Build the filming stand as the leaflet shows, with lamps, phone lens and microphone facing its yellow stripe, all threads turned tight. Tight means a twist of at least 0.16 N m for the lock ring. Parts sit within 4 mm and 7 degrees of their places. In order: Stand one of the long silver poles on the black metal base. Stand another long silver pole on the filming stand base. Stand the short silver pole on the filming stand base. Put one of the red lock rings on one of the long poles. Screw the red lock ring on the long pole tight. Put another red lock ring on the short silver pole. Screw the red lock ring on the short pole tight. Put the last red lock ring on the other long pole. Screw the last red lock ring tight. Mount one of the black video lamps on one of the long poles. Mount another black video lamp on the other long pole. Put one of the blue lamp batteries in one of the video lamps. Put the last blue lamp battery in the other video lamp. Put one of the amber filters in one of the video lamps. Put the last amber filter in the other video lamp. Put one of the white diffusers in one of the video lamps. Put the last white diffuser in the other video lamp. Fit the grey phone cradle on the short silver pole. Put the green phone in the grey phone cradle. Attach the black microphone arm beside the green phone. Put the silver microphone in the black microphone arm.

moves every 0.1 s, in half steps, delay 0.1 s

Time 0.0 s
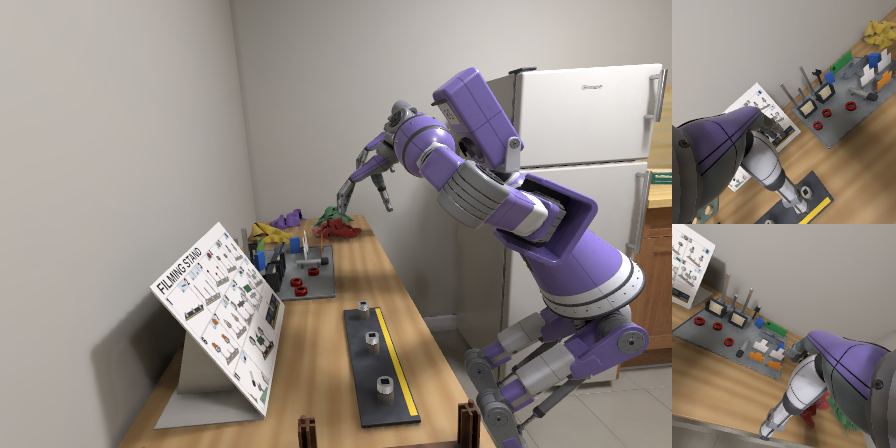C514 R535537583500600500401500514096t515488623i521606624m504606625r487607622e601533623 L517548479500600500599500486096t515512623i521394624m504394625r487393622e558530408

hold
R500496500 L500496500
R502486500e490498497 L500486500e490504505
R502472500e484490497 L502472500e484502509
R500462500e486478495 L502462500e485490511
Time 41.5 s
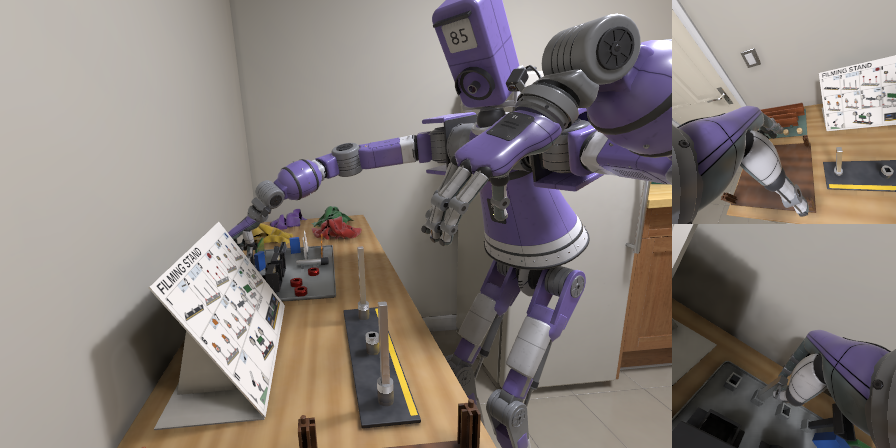C514 R421592522500600500400500498004t515532625i516558627m506544574r490540566e509524559 L541529364489597523590500544096t515512623i521394624m504394625r487393622e633518377

Rt501512496i502489495m500500497r500500497
R500498500m500500497r500500497
R501492498m500500497r500500497
R501484498m500500497r500500497
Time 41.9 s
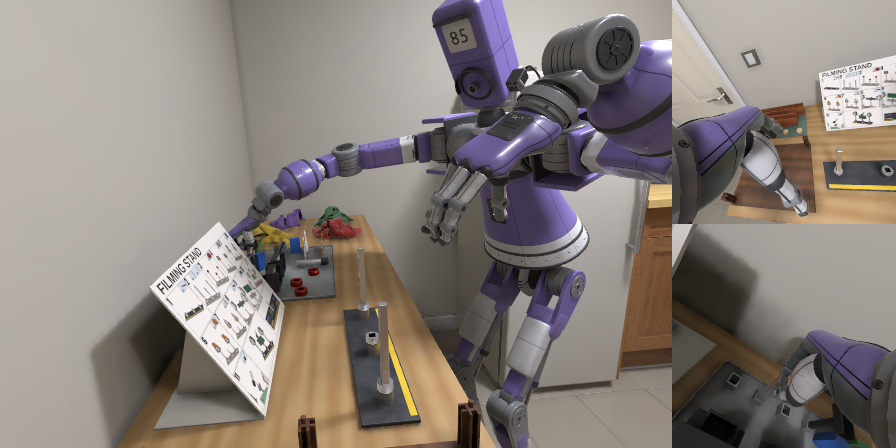C514 R421592522500600500400500498002t515533624i516558625m506544571r490540563e509524559 L541529364489597523590500544096t515512623i521394624m504394625r487393622e633518377

R500474500m500500497r500500497
R500464500
R498458499m500500497r500501497
R500462500
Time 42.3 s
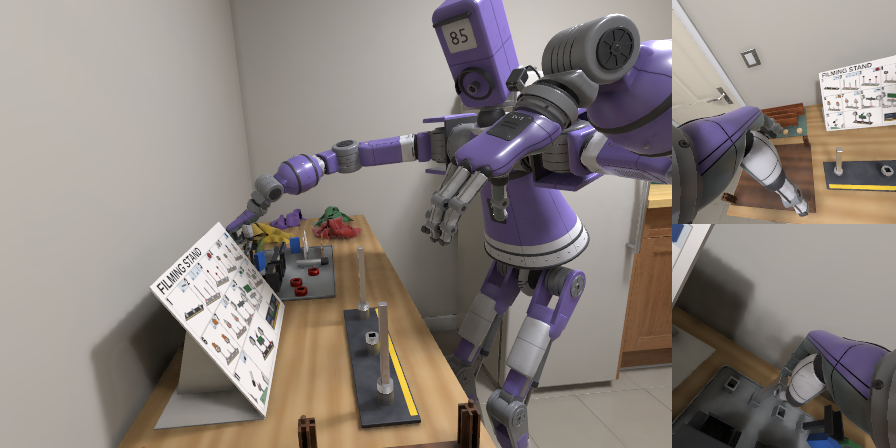C514 R421586522500600500400500498002t515533624i516558625m506544568r490540560e509521560 L541529364489597523590500544096t515512623i521394624m504394625r487393622e633518377

R500474500
Rm500500497r500501498
hold
hold
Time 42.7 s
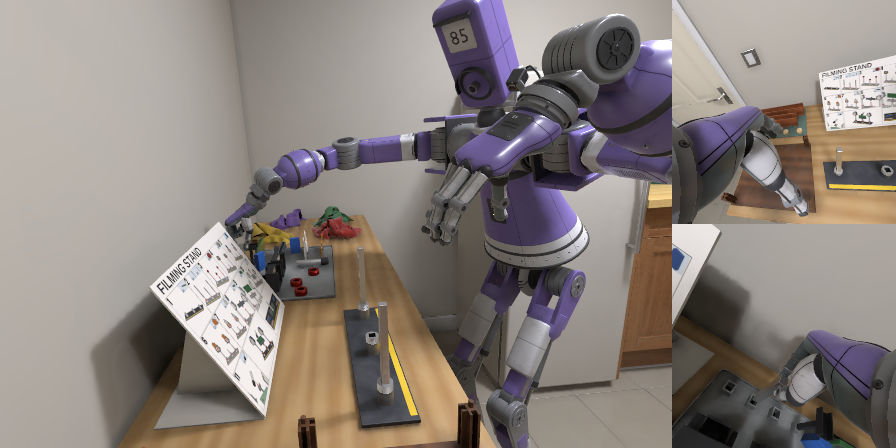C514 R421581522500600500400500498003t515533624i516558625m507544565r490542557e509519561 L541529364489597523590500544096t515512623i521394624m504394625r487393622e633518377

R500472500m500501498r500501499
R500440500
R500406500e501450506
R502392497e505448506
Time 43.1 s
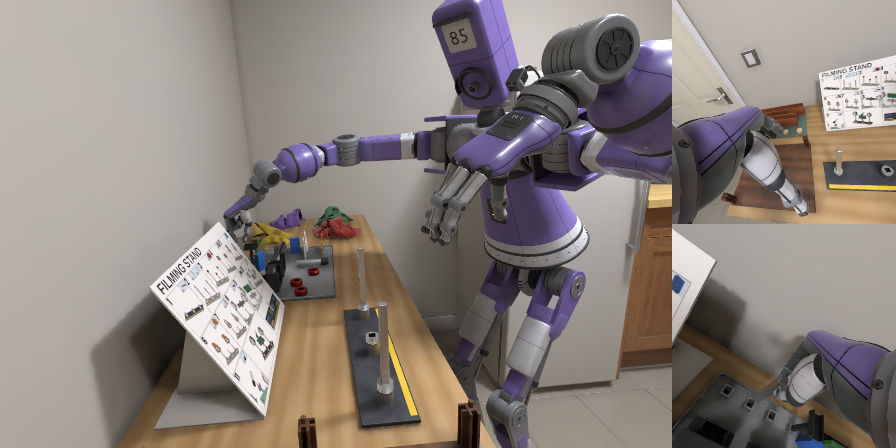C514 R421573522500600500400500498003t515533624i516558625m507545562r490543556e509516562 L541529364489597523590500544096t515512623i521394624m504394625r487393622e633518377

R510398490e505456506
R521418478e506460505
R535442463e506466505
R549462447e507478508
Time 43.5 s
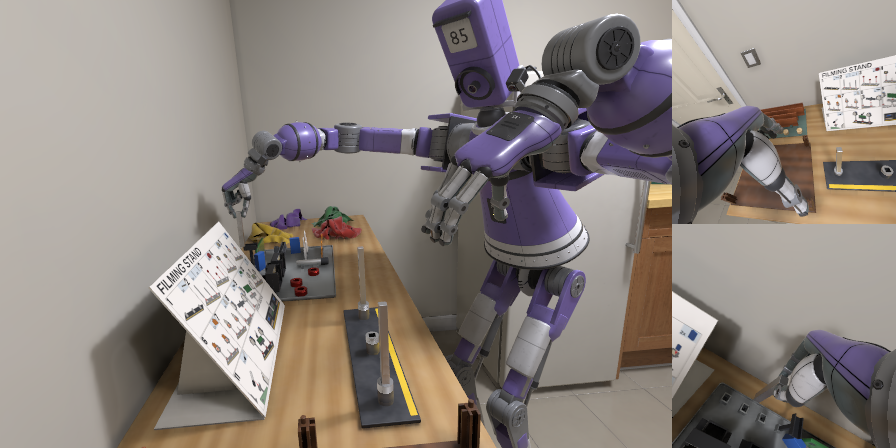C514 R424553519499600500400499498003t515533624i516558625m507545562r490543556e510506563 L541528364488597523590500544096t515512623i521394624m504394625r487393622e633518377

R566492432e504490505
R577508420e499490494
R583520415
R584526413
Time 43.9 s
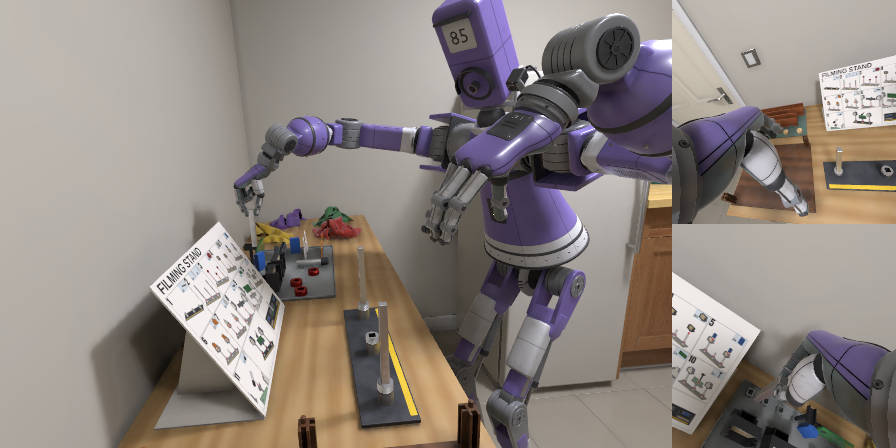C514 R439552504499600500400499498003t515533624i516558625m507545562r490543556e511502564 L541528364488597523590500544096t515512623i521394624m504394625r487393622e633518377

R584530413
R583528412
R584528413
R586526412501500498500
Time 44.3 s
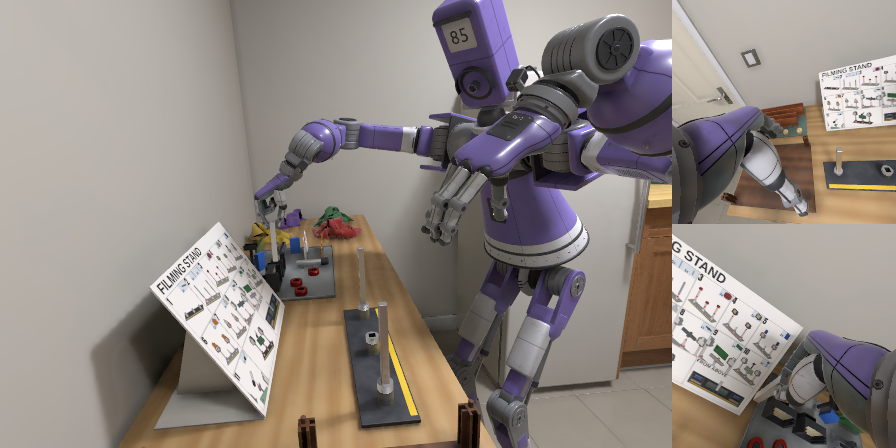C514 R456558485499600500400499498003t515533624i516558625m507545562r490543556e509502558 L541529364489597523590500544096t515512623i521394624m504394625r487393622e633518377

R584526413
R584528413e496498425
R586530412
R584526413
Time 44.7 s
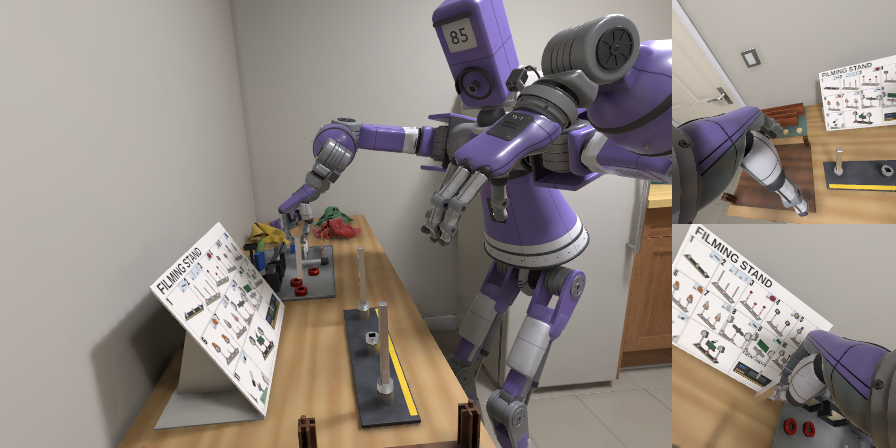C514 R474564467500600501400500498003t515533624i516558625m507545562r490543556e508503544 L541529364489597523590500544096t515512623i521394624m504394625r487393622e633518377

R587528410
R582526414
R583526415
R584528413
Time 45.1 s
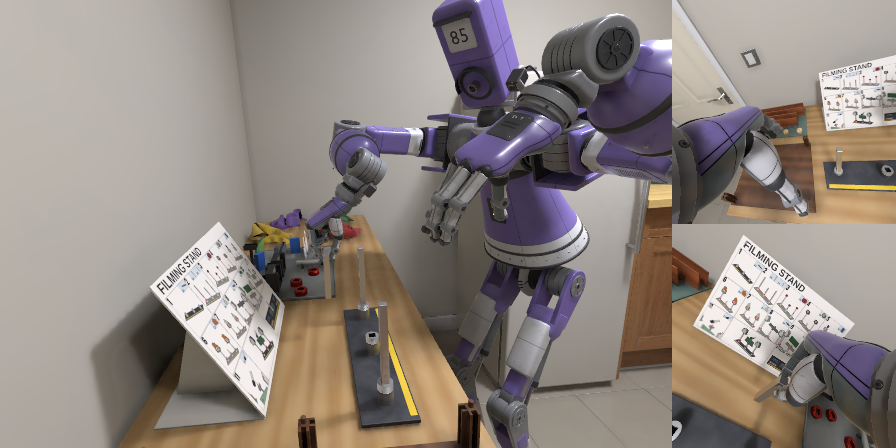C514 R492569448500600501400500498003t515533624i516558625m507545562r490543556e509505524 L541529364489597523590500544096t515512623i521394624m504394625r487393622e633518377

R584528413
R579528417
R563532435
R540532460
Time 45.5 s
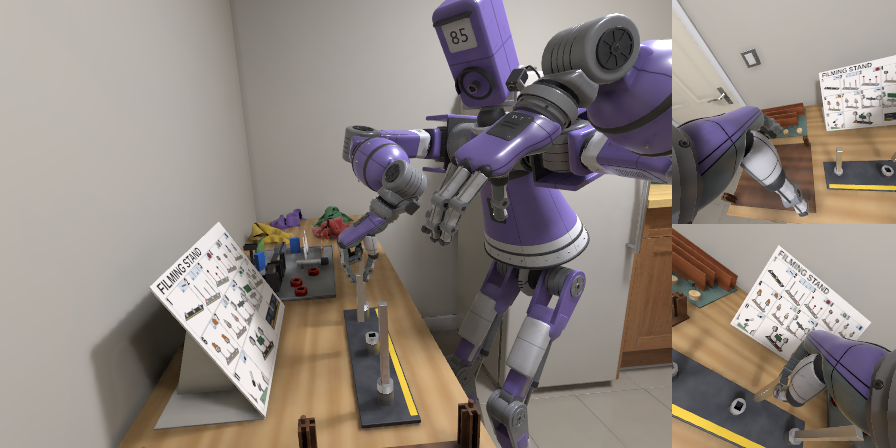C514 R509575430500600501400500498003t515533624i516558625m507545562r490543556e517510504 L541529364489597523590500544096t515512623i521394624m504394625r487393622e633518377

R518522483498498499500e509522484
R505508496e501514496
hold
R500498500500500500500
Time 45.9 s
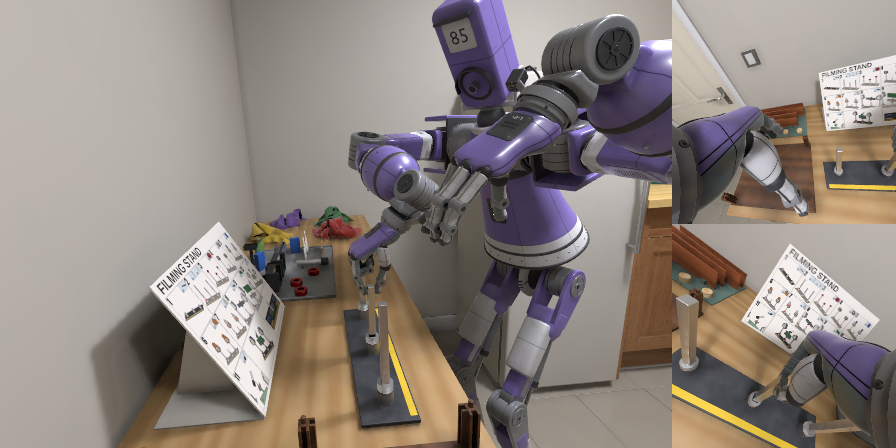C514 R513579426501600501400501497003t515533624i516558625m507545562r490543556e520514498 L541529364489597523590500544096t515512623i521394624m504394625r487393622e633518377

hold
R500502500t502512496
R498504499e499516502
R498506499e499522502
R499508502e499522502
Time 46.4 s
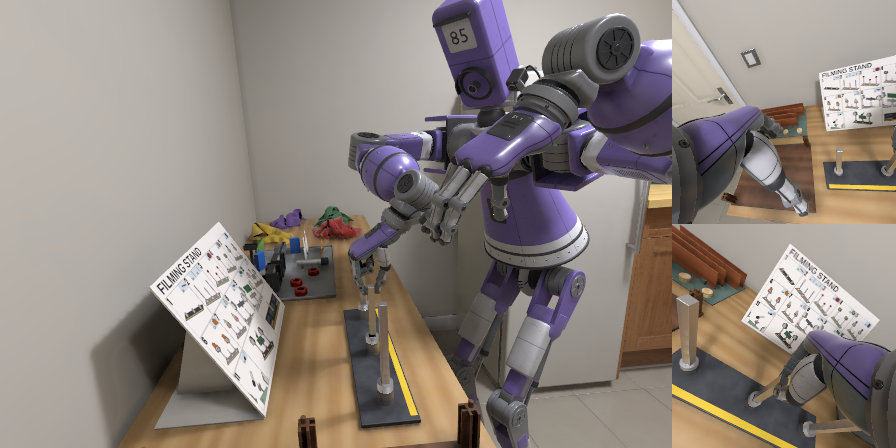C514 R513579426501600501400501497003t515534624i516558625m507545562r490543556e520515498 L541529364489597523590500544096t515512623i521394624m504394625r487393622e633518377

R499508502e499518502
R500510500e500520500
R500508500e500520503
R500510500e499520504
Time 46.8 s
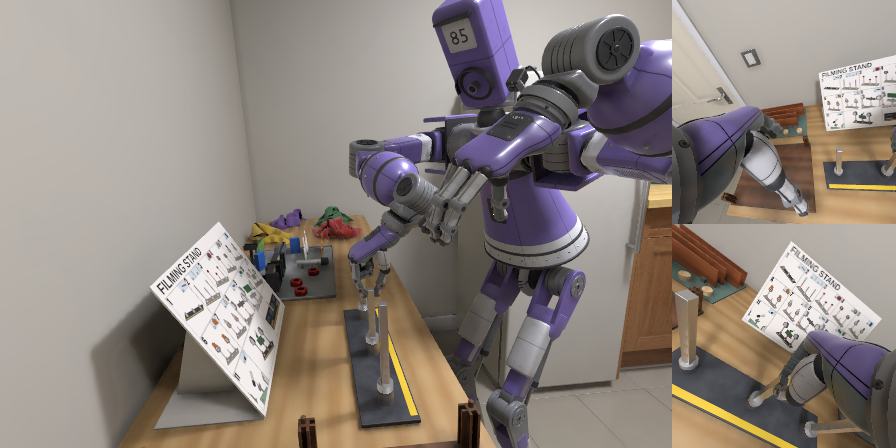C514 R513581426501600501400501497003t515534624i516558625m507545562r490543556e520519499 L541529364489597523590500544096t515512623i521394624m504394625r487393622e633518377

R499510502e499520504
R499512502498500499500e499522504
R498508499e499518504
R500510500e500520503
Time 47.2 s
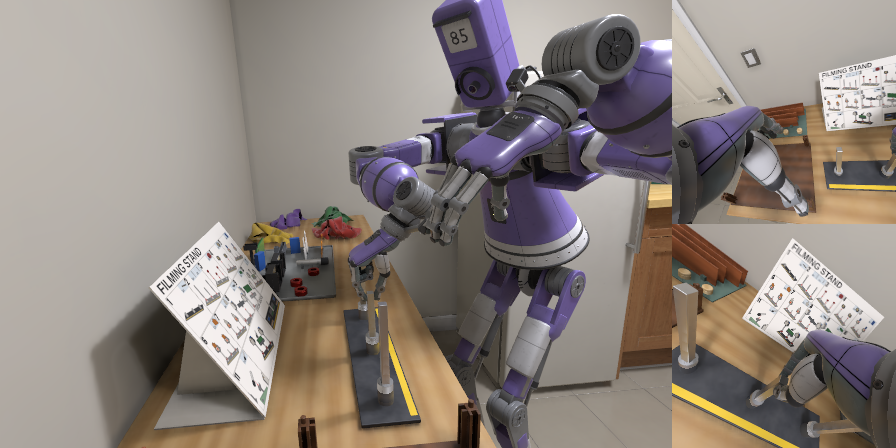C514 R513583426501600500400501497003t515534624i516558625m507545562r490543556e520524500 L541529364488597523590500544096t515512623i521394624m504394625r487393622e633518377

R500510500500498500500
R500510500
R500514500
R500512500
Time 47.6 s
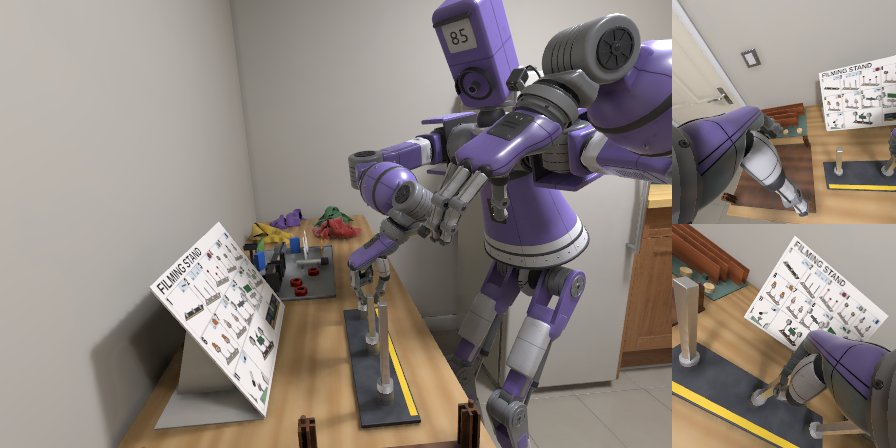C514 R513585426501600500400501496003t515534624i516558625m507545562r490543556e520527500 L541529364488597523590500544096t515512623i521394624m504394625r487393622e633518377

R500510500
R500510500
R500512500
R500510500e504518501
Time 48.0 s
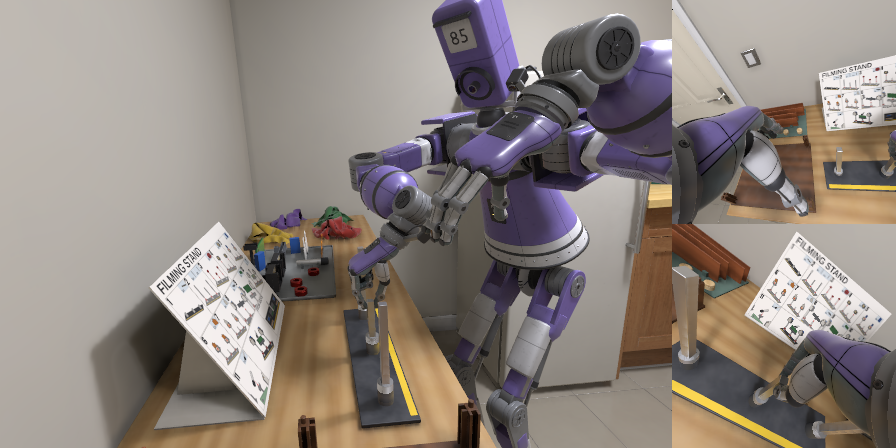C514 R513588426501600500400501496003t515534624i516558625m507545562r490543556e520528500 L541529364489597523590500544096t515512623i521394624m504394625r487393622e633518377

R500510500e504524501
R500510500e504522501
R500508500
hold
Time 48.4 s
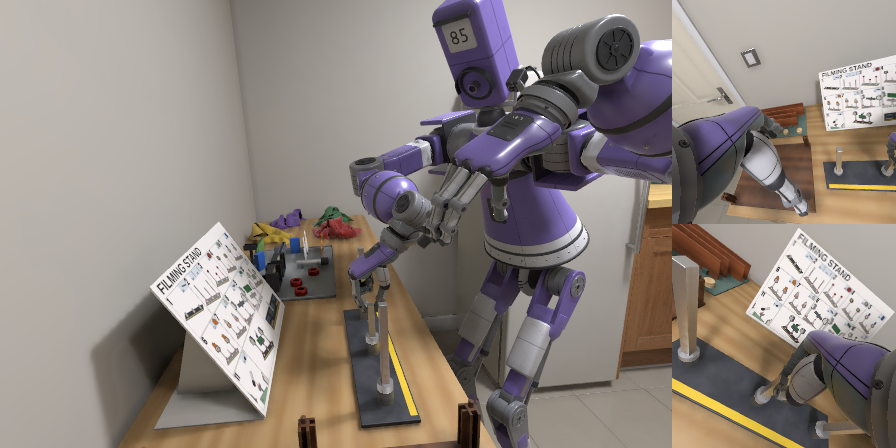C514 R513590426501600500400501496003t515534624i516558625m507545562r490543556e521532501 L541529364489597523590500544096t515512623i521394624m504394625r487393622e633518377

hold
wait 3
R502498501
hold
hold
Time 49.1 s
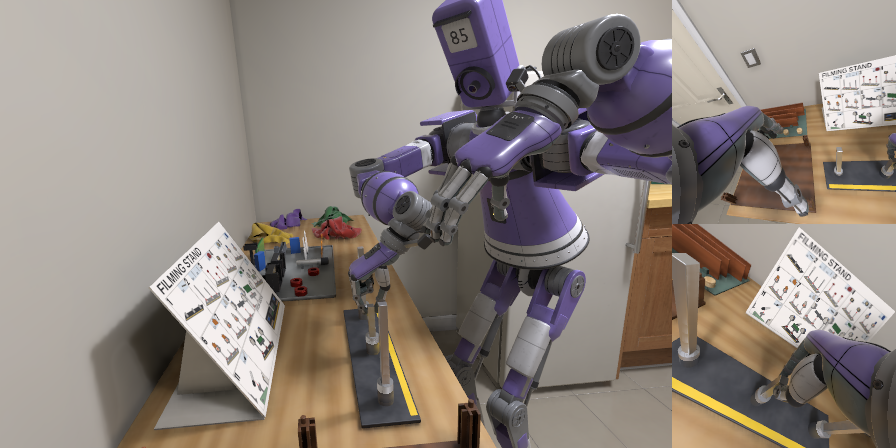C514 R513590426501600500400501496003t515534624i516558625m507545562r490543556e521532501 L541529364489597523590500544096t515512623i521394624m504394625r487393622e633518377

hold
Rt501506499i501495499
Rt499500500i500499500
Rt500499500i500501500
Rt500498500i500501500
Rt501498499i500502499
Rt500498500i499503500
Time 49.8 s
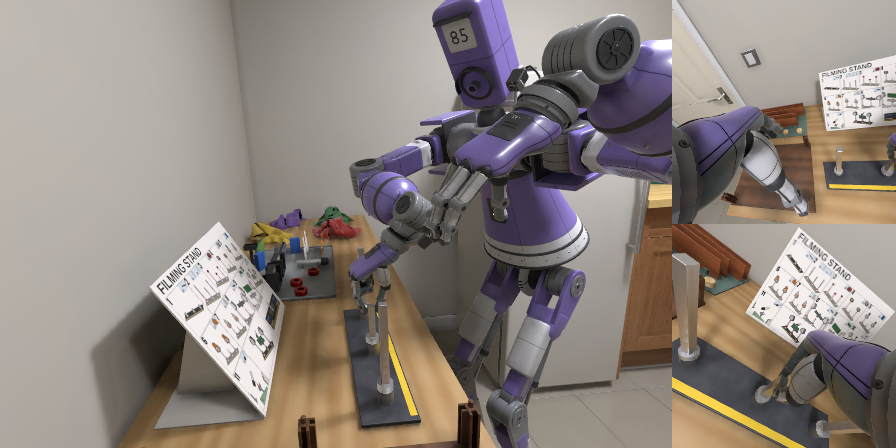C514 R513590426501600500400501496006t515532624i516560626m507545562r490543556e521532501 L541529364489597523590500544096t515512623i521394624m504394625r487393622e633518377

Rt500497500i499503500
Rt500498500i500504500m500499504r500499504
Rt500499500i500503500r500499505
Rm500499508r500499505
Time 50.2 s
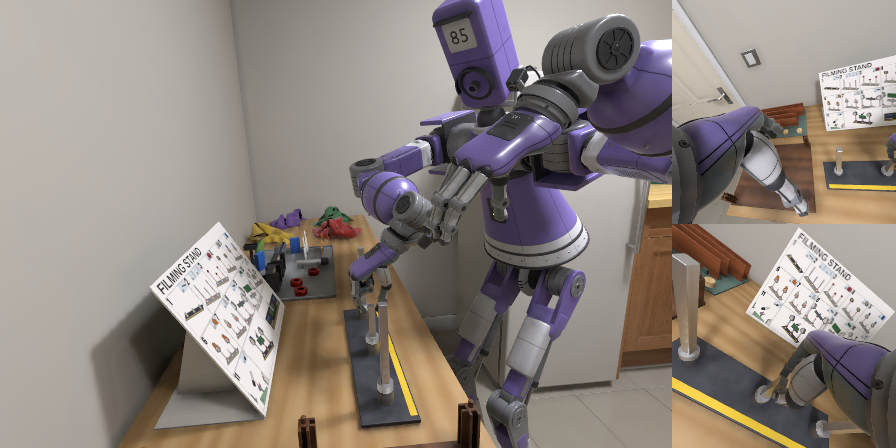C514 R513590426501600500400501496010t515529624i515563625m507545563r490543556e521532501 L541529364489597523590500544096t515512623i521394624m504394625r487393622e633518377

R500492500m500500505r500499505
R500478500m500500503r500499505
R493460512m500500502r500499504
R483446532498496499500t500499500
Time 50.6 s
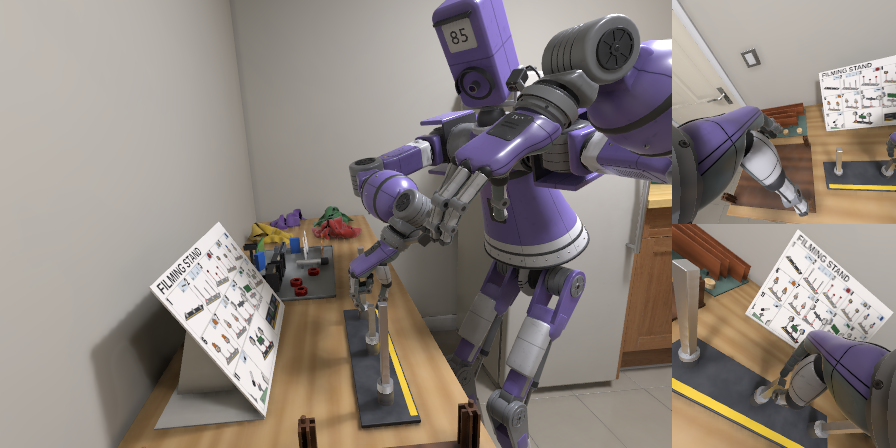C514 R513588426501600500400501496011t515529624i515565625m507544570r490541563e520531501 L541529364489597523590500544096t515512623i521394624m504394625r487393622e633518377

R471440559496492499500m500500502
R459438582494490498500m499500502
R454440593492488497500m499500502
R450440595492486497500m500500502
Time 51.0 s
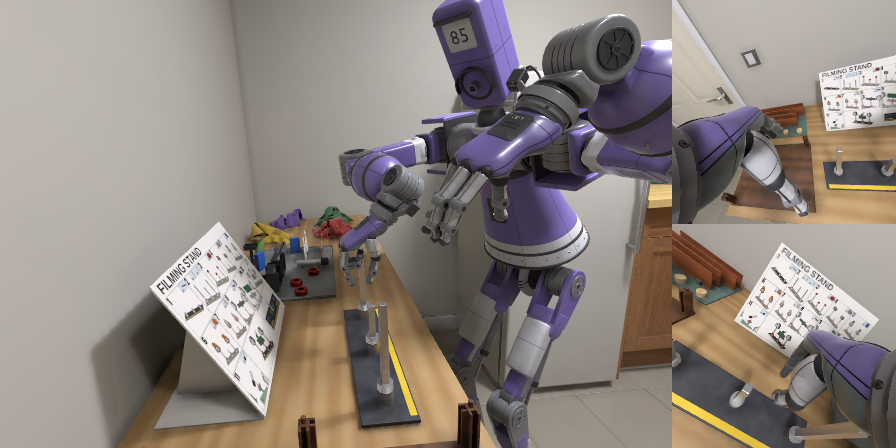C514 R507576438501600497400501491011t515528624i515565625m507544572r490541565e512524515 L541529364488597523590500544096t515512623i521394624m504394625r487393622e633518377

R451442596492486497500
R450440597492488497500m500500501
R451442596494488498500
R451440596493488500500
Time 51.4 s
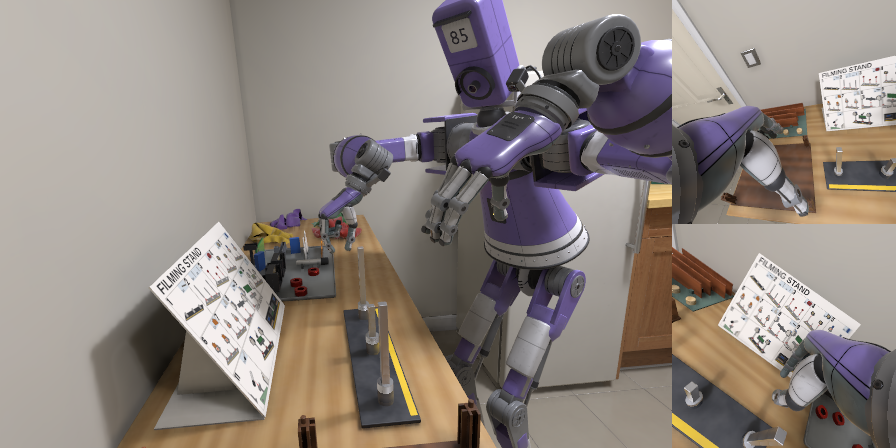C514 R497563458504599491402502482011t515528624i515565625m506543574r490541565e507518542 L541529364488597523590500544096t515512623i521394624m504394625r487393622e633518377

R451440596492486497500
R450440597492486497500
R448440596492488497500
R451442593491488498500
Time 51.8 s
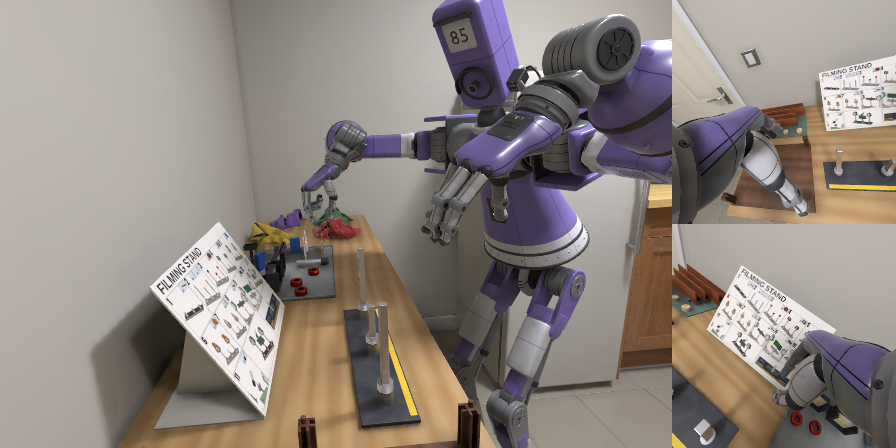C514 R487550478506599486404502472011t515528624i515565625m506543574r490541565e511514568 L541529364488597523590500544096t515512623i521394624m504394625r487393622e633518377

R450438597491488498500
R450440597494488498500
R451442596494486498500
R450442595491486498500
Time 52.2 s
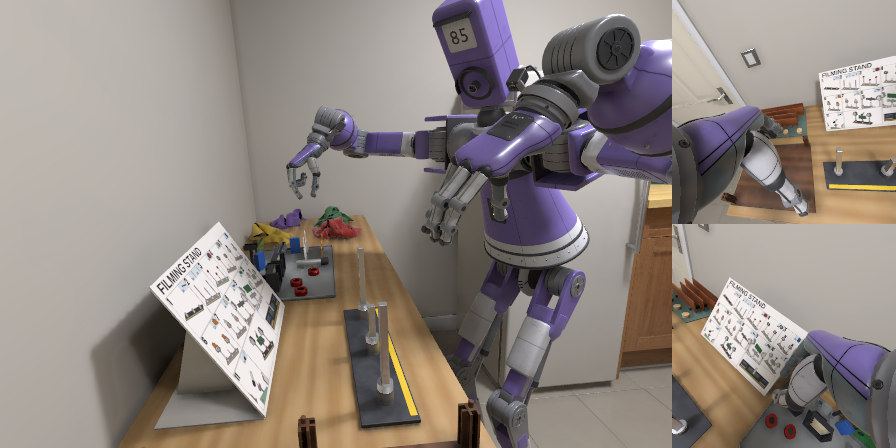C514 R476538498509598480407501463011t515528624i515565625m506543574r490541565e520512586 L541529364488597523590500544096t515512623i521394624m504394625r487393622e633518377

R461454573493490500500
R482478534
R497496508
hold
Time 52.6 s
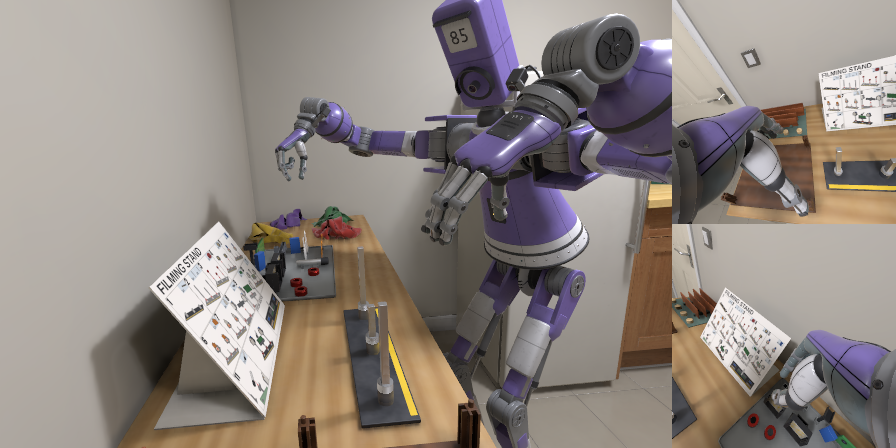C514 R469528513511597476410500457011t515528624i515565625m506543574r490541565e525511592 L541529364488597523590500544096t515512623i521394624m504394625r487393622e633518377

hold
R500500500
B500499499
B498495492
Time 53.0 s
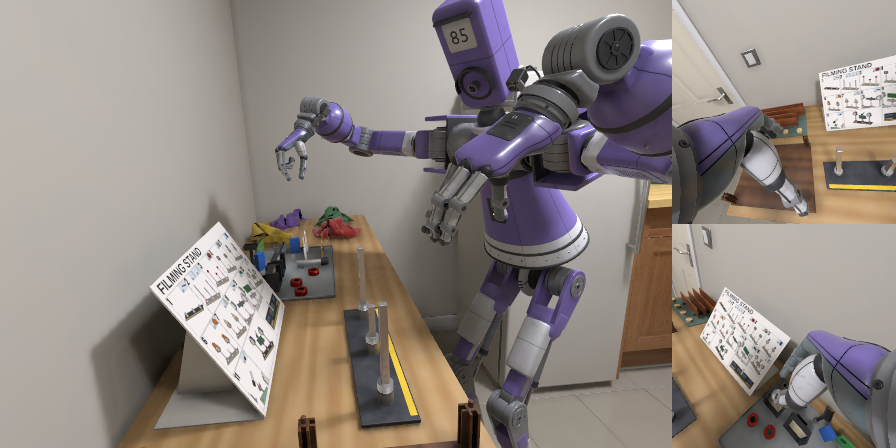C514 R469529513511597477410500457011t515528624i515565625m506543574r490541565e525511593 L541529364489597523590500544096t515512623i521394624m504394625r487393622e633518377

B496488479
B493479466
B491473457
B489471454
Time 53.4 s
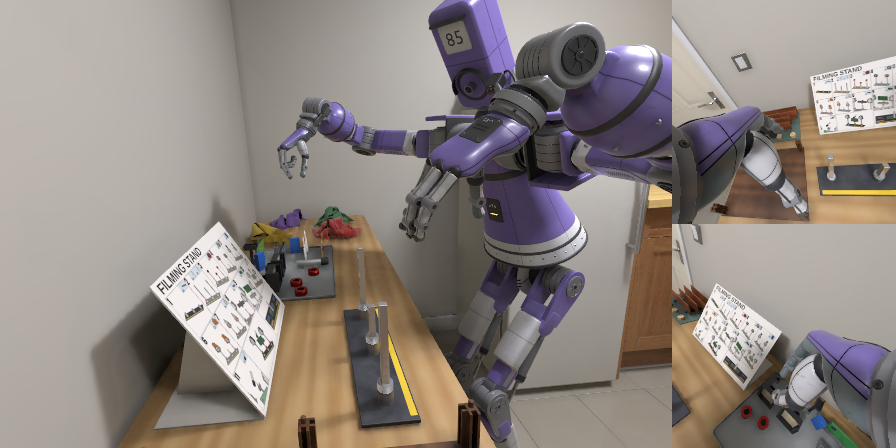C514 R469528525509597477408500462011t515528624i515565625m506543574r490541565e529511602 L533529372490596524592500539096t515512623i521394624m504394625r487393622e625518382

B490474458
B493479466
B496488480
hold
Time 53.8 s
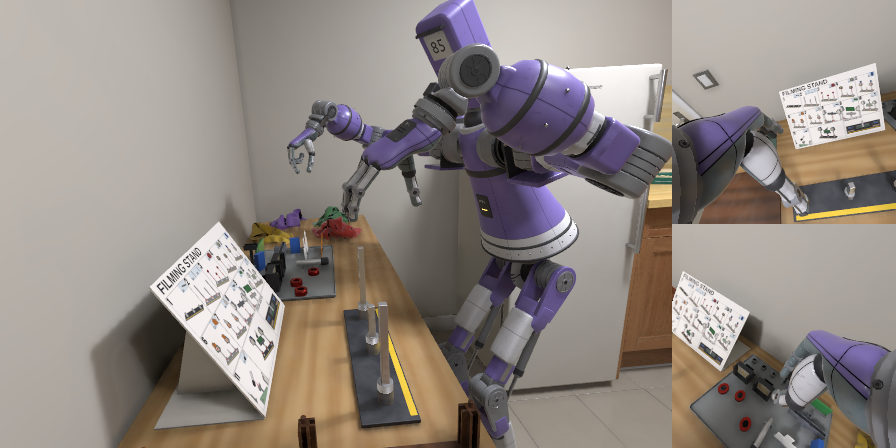C514 R472528557506597475404500473011t515528624i515565625m506543574r490541565e541511624 L517528397493597525596500527096t515512623i521394624m504394625r487393622e609518394

hold
hold
hold
hold
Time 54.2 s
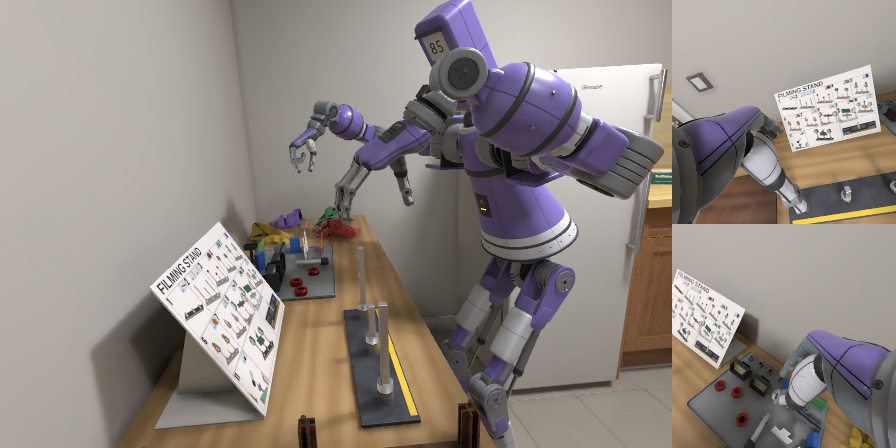C514 R472528558506597475403500474011t515528624i515565625m506543574r490541565e542511626 L515529398493597525597500526096t515512623i521394624m504394625r487393622e608518395

hold
hold
hold
hold
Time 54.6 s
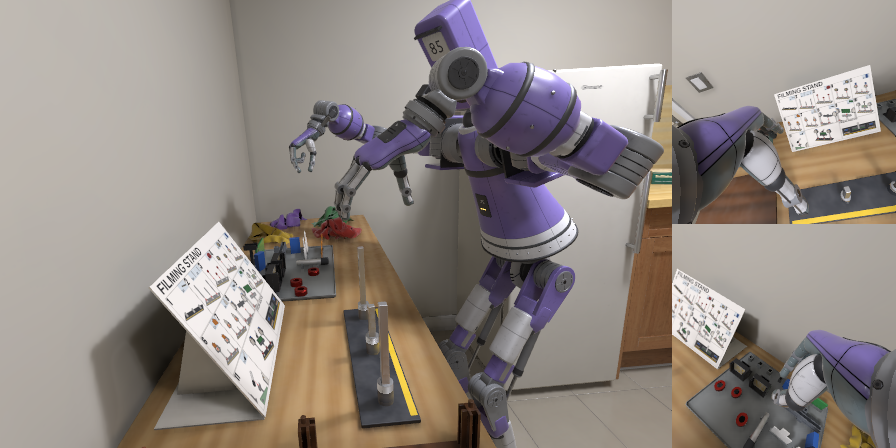C514 R472528559506597475403500474011t515528624i515565625m506543574r490541565e542511626 L515529399493597525597500526096t515512623i521394624m504394625r487393622e608518395

Li498500500m500512501r500507501
Li496500500m500543488r500533498
Li495500500m501558464r501561474
Lm502544455r502555453
